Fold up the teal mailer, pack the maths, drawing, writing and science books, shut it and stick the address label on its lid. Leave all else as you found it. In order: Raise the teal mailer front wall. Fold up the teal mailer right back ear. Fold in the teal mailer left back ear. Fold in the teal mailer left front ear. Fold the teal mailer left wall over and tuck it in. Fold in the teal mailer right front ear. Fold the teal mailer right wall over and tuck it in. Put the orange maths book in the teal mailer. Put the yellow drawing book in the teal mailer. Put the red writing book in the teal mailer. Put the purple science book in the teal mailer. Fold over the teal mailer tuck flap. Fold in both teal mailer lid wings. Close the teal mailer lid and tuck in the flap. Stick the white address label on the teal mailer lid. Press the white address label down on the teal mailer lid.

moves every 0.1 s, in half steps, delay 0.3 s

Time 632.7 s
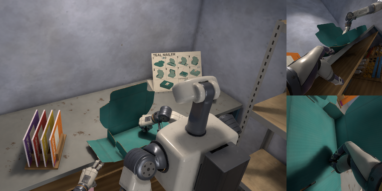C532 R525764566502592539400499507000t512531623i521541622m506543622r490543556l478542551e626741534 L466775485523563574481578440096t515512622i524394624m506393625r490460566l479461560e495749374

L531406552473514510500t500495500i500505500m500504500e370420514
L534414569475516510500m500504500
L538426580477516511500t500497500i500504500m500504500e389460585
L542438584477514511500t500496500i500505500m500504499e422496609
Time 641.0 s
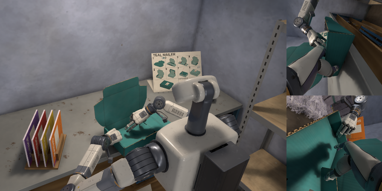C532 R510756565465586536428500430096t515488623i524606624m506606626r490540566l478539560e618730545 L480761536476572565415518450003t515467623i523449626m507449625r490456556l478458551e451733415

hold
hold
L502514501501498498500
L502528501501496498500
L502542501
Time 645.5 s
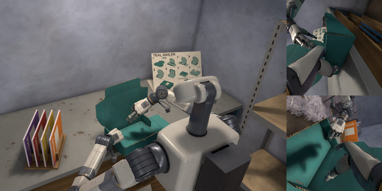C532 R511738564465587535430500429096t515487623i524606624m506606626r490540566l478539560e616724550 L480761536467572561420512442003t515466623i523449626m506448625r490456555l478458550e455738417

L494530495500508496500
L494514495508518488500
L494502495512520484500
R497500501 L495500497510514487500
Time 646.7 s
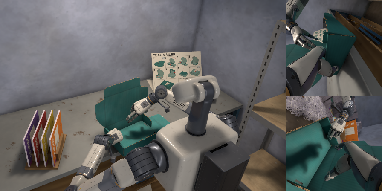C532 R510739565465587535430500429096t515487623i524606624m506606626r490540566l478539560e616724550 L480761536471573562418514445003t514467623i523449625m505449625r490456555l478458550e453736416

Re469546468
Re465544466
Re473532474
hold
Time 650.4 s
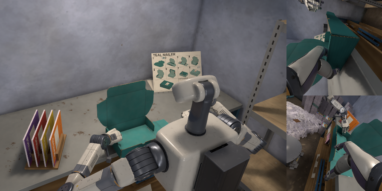C532 R584743549487599496406487469096t515487623i524606624m506606626r490540566l478539560e669729514 L480760534477573565413515453026t515476624i523435625m506435624r490459560l478460554e449731415

L497478496r500500502
L495456496r500500502l500500501
L495430497r500500502
L503414504498500499500
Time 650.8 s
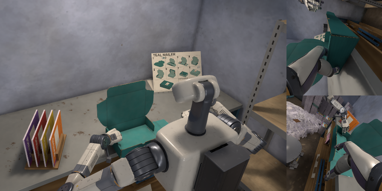C532 R584743549487599496406487469096t515487623i524606624m506606626r490540566l478539560e669729514 L480760534477573565413515453021t515471625i524435625m507435625r490459563l479461559e449731415

L526428521490498498500r500501501
L553458543482494496500
L574494559476490495500
R502504501 L578522561475490497500
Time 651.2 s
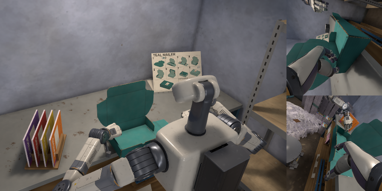C532 R584743549487599496406487469096t515487623i524606624m506606626r490540566l478539560e669729514 L479748534478573565413515453021t515471625i523436625m507435625r490459565l479461560e446727416

R501522489500504500500 L571554551481492498500
R501542478500506500500 L555576537490496498500
R500562480 L540588523496498498500
R499570497499504502500 L528584515
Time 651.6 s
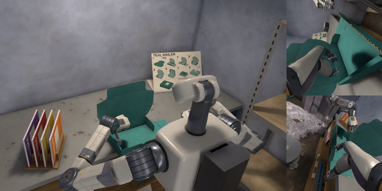C532 R584743549488599496406487469096t515487623i524606624m506606626r490540566l478539560e669729514 L492745543477582552416510447021t515471625i523435625m507435625r490460566l479461560e450730435

R490558531499506502500 L517570510
R478536560498512504500 L510554507
R458514571499520506500 L504532502
R439508560498528508500 L496530498
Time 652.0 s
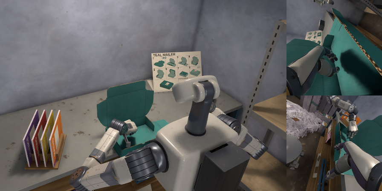C532 R584754546487599496405487472096t515487623i524606624m506606626r490540566l478539560e669733506 L500760549476585548417508445021t515471625i523435625m507435625r490460566l479461560e459737441

R422504539499532511500 Li502495502
R415504517499532511500
R411504491500528509500e452544489 Lt503499500i503494503
R414504471501522507500 Lt504499499i503493503
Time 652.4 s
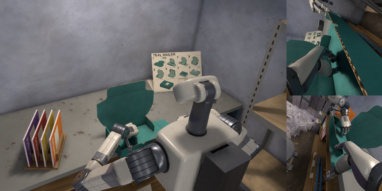C532 R577758557483599497403483483096t515487623i524606624m506606626r490540566l478539560e663736511 L502764549476583550417510445019t513472625i522439624m507435625r490460566l479461560e461739441

R420504449 Li504492503
R433502435 Li504491503
R454502423 Lt503499500i504490503
R474504419i501502499 Li504489503
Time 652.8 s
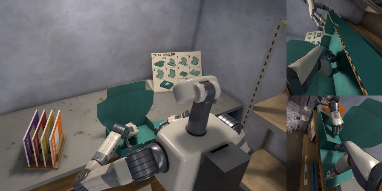C532 R561759557477597500403477502096t515487623i524605625m506606626r490540566l478539560e654744510 L502764550477583550417510445019t514472624i522440624m507435625r490460566l479461560e460739441

R491506430e506514454 Li504488503
R502502453 L496530498i504487503
R502498496498500499500 Lt502500501
R497490539i504503499 Li504486504
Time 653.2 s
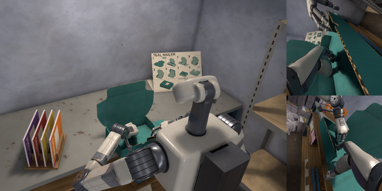C532 R551759542476597501403476504096t515487623i523605624m506606626r490540566l478539560e651748505 L502764550477583550417511445018t515471624i523439624m507435625r490460566l479461560e460739440

R499470568i504503499 Lt501501501i504485504
R506452576i503504499
R511444565i501502499 Li504484503
R512448545 Lt500502500
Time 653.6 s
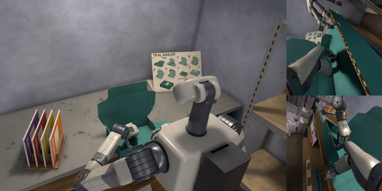C532 R551758539476597501403476505096t515488623i523604625m506606626r490540566l478539560e650749504 L503764549478583550417511445017t516469624i524439624m507435625r490460566l479461560e460739440

R507468528i499499500 Li503483503
Lt500503500i503482503
Li503482503
Li504481503
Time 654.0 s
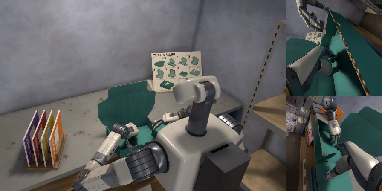C532 R553748550476597502403476504096t515488623i525606624m506606626r490540566l478539560e649745515 L503763549478584550417511445018t516470624i524439625m507435625r490460566l479461560e460739440

Lt500502501
Li504480503
hold
R496506509 Li504479502
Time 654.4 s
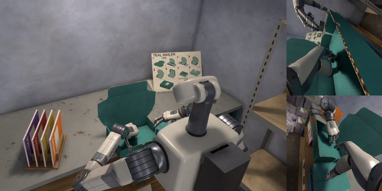C532 R553746551476597502403476504096t515488623i524606624m506606626r490540566l478539560e649744516 L503764549478584550417511445019t516471624i523438625m507435625r490460566l479461560e460739440

R495508511
Lt500502500i504479502
Lt500502500
Li504480503
Li504479503
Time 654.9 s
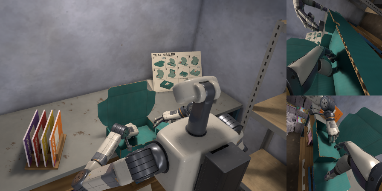C532 R553747552476597502403476504096t515488623i524606624m506606626r490540566l478539560e649744516 L502764549477584550417510445019t515471625i523437625m507435625r490460566l479461560e460738440

hold
R514504513499502502500 Lt500502500
R535504523500504504500e526498477
R565506535499510506500e544494459
R586508543500512509500e553492443 Li504480503
R601508549501514512500e557490436 Lt501496500i501494502m500501500e511510501
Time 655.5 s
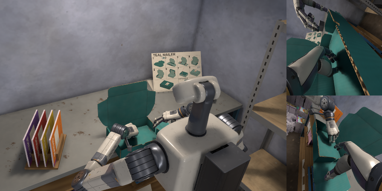C532 R553747552476597502403476504096t515488623i524606624m506606626r490540566l478539560e649744516 L502764549478584550417510445020t515471624i523436624m507435625r490460566l479461560e460738440

R604510551500516513500e547494434 Lt501491498i500500501m500503499r500499498l500499498
R606520547501514516500e531502429 Lt502489497i500502500m500505498r500500497l501500497
R604534542502510523500e512512422 Lt501493498m500503499r500500497l501499497
R593552528504504529500e493524420 Lt500507502i501495502m500497501r500500502l500500502
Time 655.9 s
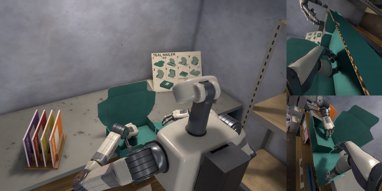C532 R569747559470595505405470511096t515488623i524606624m506606626r490540566l478539560e659743506 L502764549478584550417511445021t514472624i523436624m507436625r490460566l479461560e460739440

R577566514504498533500 Li502493503r500500502l500500502
R557578505505494536500 Li502492504r500500502
R545584503506494538500 Lt500506502i503492504r500500501l500500501
R527592504506496538500 Lt501505501i503491503
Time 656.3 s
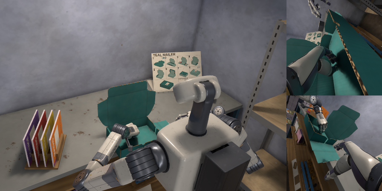C532 R589752566456589509412455517096t515488623i524606624m506606626r490540566l478539560e662745491 L503764549478584550417511446009t515464623i522440623m507439624r490460563l479461557e461739440

R510600502506496538500 Lt501504500i503490503
R495604502505496536500 Lt501503500i503489503
R486600502504498533500 Li503488503
R473578496503500521500
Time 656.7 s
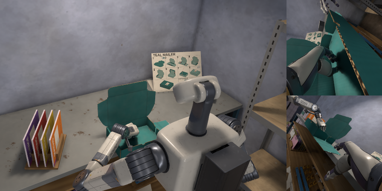C532 R598767566434574511427433512096t515488623i524606624m506606626r490540566l478539560e654751482 L503764549478584550417511445018t514471625i523440624m507436625r490460566l479461559e461739440

R460552486 Lt501502500i503487503
R452526480500500500500 Li503486503
R453508478 Lt502501500i503485503
R465488486 Lt502500501
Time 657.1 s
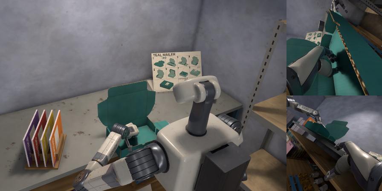C532 R596785566418557512444418508096t515488623i524606624m506606626r490540566l478539560e642757485 L503764549478584550417511445020t514472624i523439624m507435625r490460566l478461560e461739440

R478468494 Li503485504
R493448501497500492500 Li504485504
R501436503496500485500 Li504484503
R503448504496500485500 Li504483503
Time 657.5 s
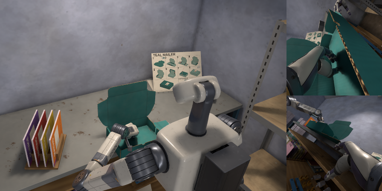C532 R587787561418556513444417508096t515488623i524606624m506606626r490540566l478539560e638759481 L503764549478584550417511445020t515472624i523438624m507435625r490460566l478461560e461739440

R500474504 Lt501500500
Rm501501499 Li504483503
R499502506500500500500
hold
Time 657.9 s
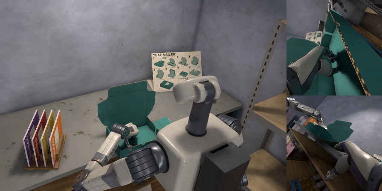C532 R587776560423563512438422509096t515488623i524606624m506606626r490540566l478539560e642757477 L502763549477584550417510445020t515471625i524437625m507435625r490460566l478461560e461739440

R498494504500498496500t500505502i500490502m500495500 Li504482502
R494464504497494483500
R486430502498488472500m500495500
R472408498497486470500t500506501i500496500m500495500
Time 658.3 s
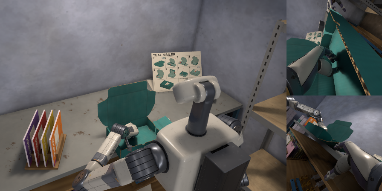C532 R587775561424563512437423509096t515488623i524605624m507605625r490540566l478539560e643757477 L502763549478584550417511445020t515471625i524437625m507435625r490460566l478461560e461739440

R457406493496484471500t500505500i500497500m499496500e553468551 Lt500501500i504482503
R437410497498484472500t500504500i500497500m500495500
R423418504499484473500t500503500i500497500m500495500
R410430504499486473500t500504500i500497500m500495500
